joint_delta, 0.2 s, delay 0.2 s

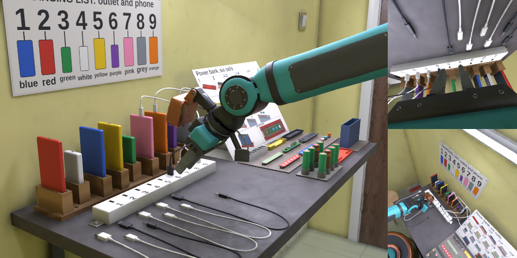R joints -16 -15 125 0 30 -1, 606 156 86, 61 18 -77, -28 96 0, 30. Base. Camera -55 753 384, 71 -67 -23, -69 -73 -1

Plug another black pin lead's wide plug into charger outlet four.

R480512518404475638500
